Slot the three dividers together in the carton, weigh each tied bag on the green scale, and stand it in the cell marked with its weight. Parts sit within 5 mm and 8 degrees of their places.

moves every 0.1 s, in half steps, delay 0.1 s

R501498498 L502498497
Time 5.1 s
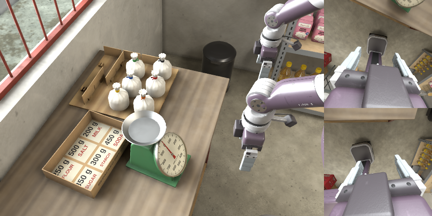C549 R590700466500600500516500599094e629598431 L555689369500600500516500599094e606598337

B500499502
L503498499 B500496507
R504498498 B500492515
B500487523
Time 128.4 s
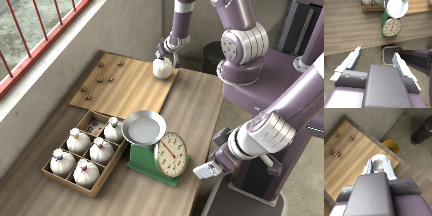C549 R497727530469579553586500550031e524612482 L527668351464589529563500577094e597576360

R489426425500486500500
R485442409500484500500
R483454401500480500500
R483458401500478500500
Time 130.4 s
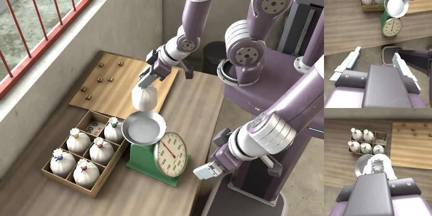C549 R480680432439579504506499600031e538569429 L527668350464588530563500577094e597576360

R491526422499470502500
R495560444499478502500
R499566469
R501552489
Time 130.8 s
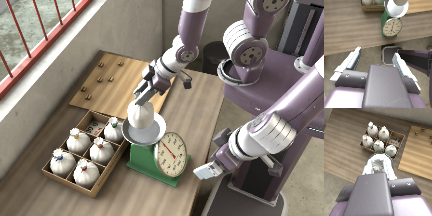C549 R478685416439579491485499599031e530573424 L527668350464588530563500577094e597576360

R504534500500498500500
R508522502
R506510501
R504504500500500500525
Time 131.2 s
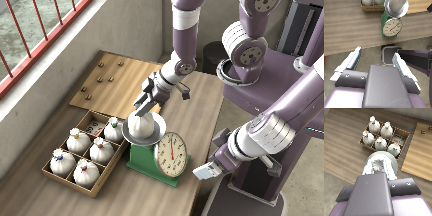C549 R478695415439579489483500598031e521580422 L527668350464588530563500577094e597576360

hold
hold
R503496502
R508496502
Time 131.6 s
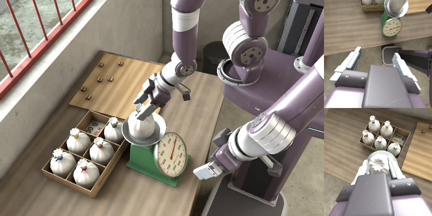C549 R478695415439579489483500598056e521580422 L527668350464588530563500577094e596576360

hold
hold
hold
hold
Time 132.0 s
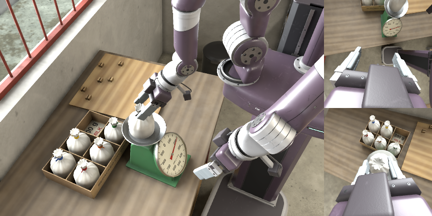C549 R478695415439579489483500598056e521580422 L527668350464588530563500577094e597576360

hold
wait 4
R503496502
hold
hold
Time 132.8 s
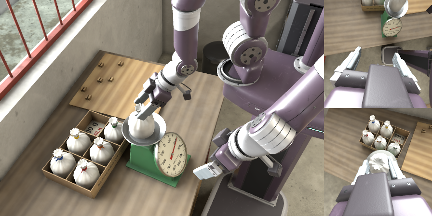C549 R478695415439579489483500598056e521580423 L527668350464588530563500577094e597576360

hold
R498498499
R492498498500502500460
R494498499500502500460
R498496499500500500460
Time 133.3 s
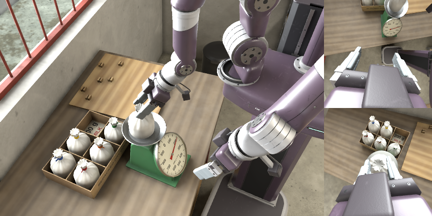C549 R477695415439579490484500599031e521580422 L527668350464588530563500577094e596576360

R502496501500500500490
R503494502500500500490
R503472502500500500490
R498448503
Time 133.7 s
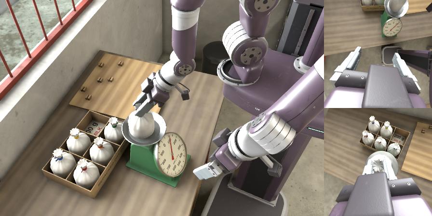C549 R477693415440579490483500599030e523578423 L527668350464588530563500577094e597576360

R476444518499508502500
R447452537499514502500
R423474551501518503500
R410492557502520501500
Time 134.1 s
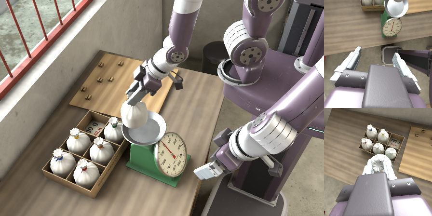C549 R467684421439579494491500600030e526573426 L527668350464588530563500577094e596576360

R406502561500520500500
R408504561499518502500
R411506560501518503500
R414512559501516503500
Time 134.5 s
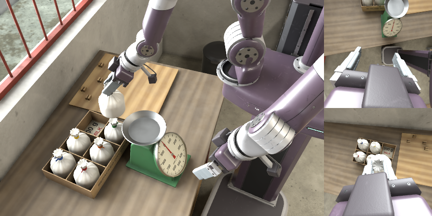C549 R447686434439579502504500600030e515578431 L527668350464588530563500577094e597576360

R417528557501514503500
R423548551501510503500
R437568542502508501500
R454584533502506501500
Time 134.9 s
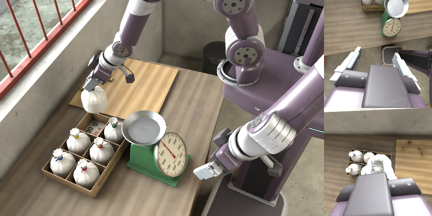C549 R432694443439579507512500599030e505586434 L527668350464588530563500577094e597576360

R472594521
R488596509499502502500
R498580503
R503556502
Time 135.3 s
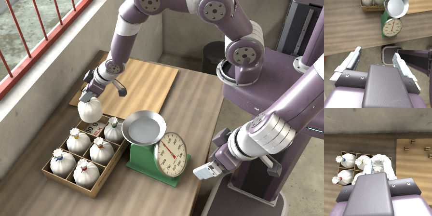C549 R426716447439579509514500599030e491607438 L527668350464588530563500577094e597576360

R504528500
hold
R504498500
hold
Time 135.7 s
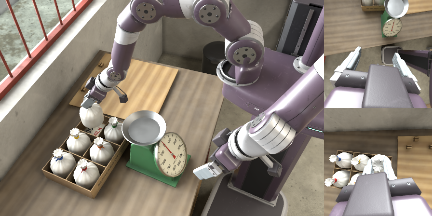C549 R426720447439579509514500599030e490611438 L527668350464588530563500577094e597576360

R504500500
R500514500
R497532501
R499546502
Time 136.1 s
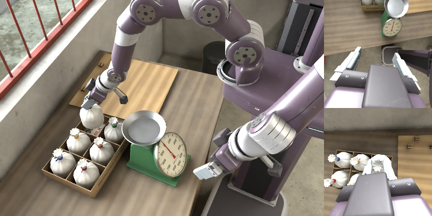C549 R425724447439579509514500599030e488614438 L527668350464588530563500577094e597576360

R502550501
R504546500
R504538500
R504528500
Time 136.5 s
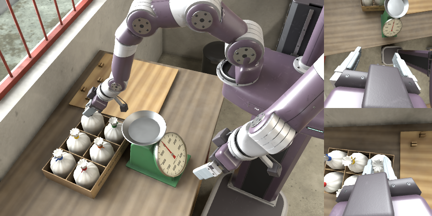C549 R425734447439579509514500599030e486624439 L527668350464588530563500577094e597576360

R504518500
R504508500
R504502500500500500523
hold
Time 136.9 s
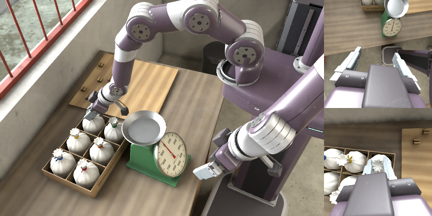C549 R425737447439579509514500599045e485626439 L527668350464588530563500577094e597576360

R502496501
hold
hold
hold
R504470500
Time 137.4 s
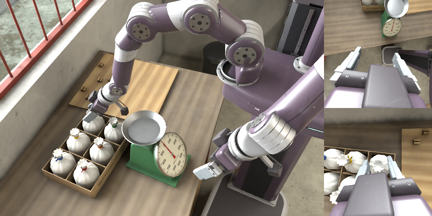C549 R425737447439579509514500599053e485626439 L527668350464588530563500577094e597576360

R507442499
R524424498
R544418495
R566420493
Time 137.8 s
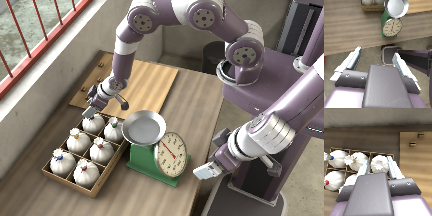C549 R428725447439579509514500599053e490612438 L527668350464588530563500577094e597576360

R581426491
R587432489
R582436489500500500540
R567448492
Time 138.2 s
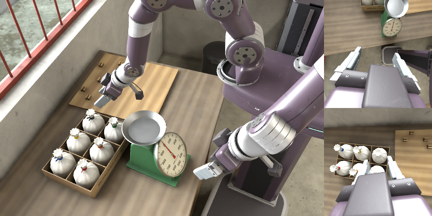C549 R442712445439579509514500599053e498599437 L527668350464588530563500577094e597576360

R547460494
R524478498
R510492499
hold
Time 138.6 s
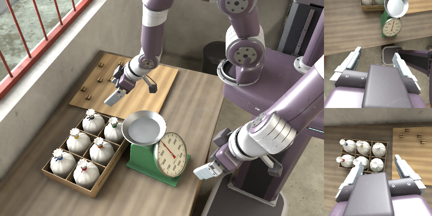C549 R453703443439579509514500599093e506591436 L527668350464588530563500577094e597576360

hold
hold
hold
hold
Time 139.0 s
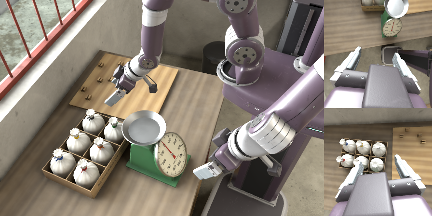C549 R452703443439579509514500599093e506590436 L527668350464588530563500577094e597576360

hold
hold
hold
hold
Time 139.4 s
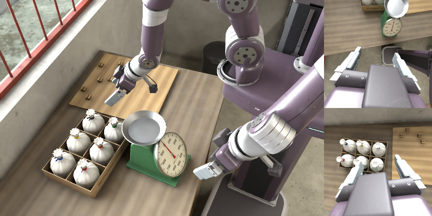C549 R452703443439579509514500599093e506590436 L527668350464588530563500577094e597576360

hold
hold
hold
hold
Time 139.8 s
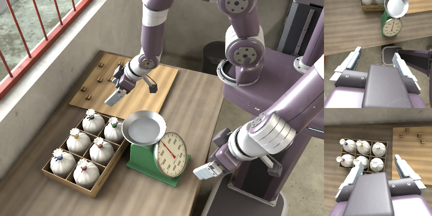C549 R452703443439579509514500599093e506590436 L527668350464588530563500577094e597576360

done
